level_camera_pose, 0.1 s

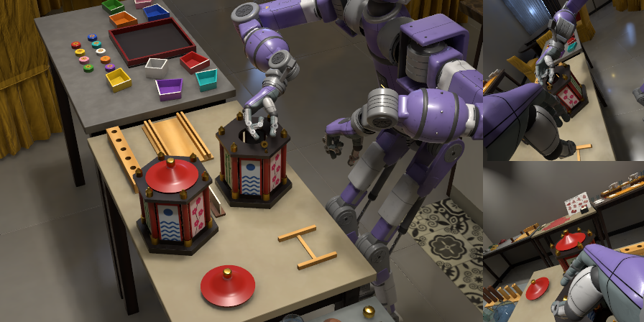R 39 1089 1516, 20 53 -82, -97 0 -24, 16, tips 15 25 124, 15 69 126, 6 44 74, -10 40 66. L 228 1048 1359, 0 100 0, 69 0 -73, 31, tips 15 -24 125, 24 -70 125, 6 -70 126, -10 -41 66. Base. Camera 1270, -1 61 79, 100 2 0
R510772629520553418403500476016t500500500i500500500m500500500r500500500 L557762590500600500569500427031t500500500i500500500m500500500r500500500 B500500500

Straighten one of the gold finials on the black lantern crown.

R510778629m500500499r500500499 Lt500501500
